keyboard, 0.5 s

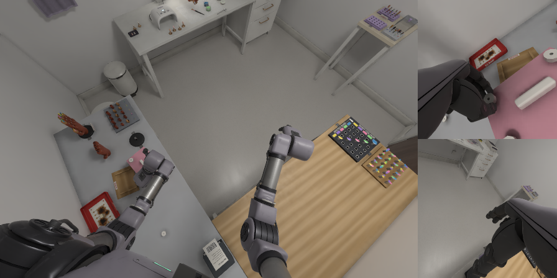R 337 737 279, 0 100 0, 38 0 93, 96, tips 15 -12 123, 26 105 124, 5 106 125, -16 106 122, -40 102 103. L -341 918 129, -3 100 1, 76 2 64, 16, tips 16 -32 124, 22 -64 125, 5 -62 125, -12 -43 55, -28 -41 51. Base. Camera 1052, 0 93 36, 100 0 0

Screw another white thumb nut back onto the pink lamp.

L> s1 e56 x15
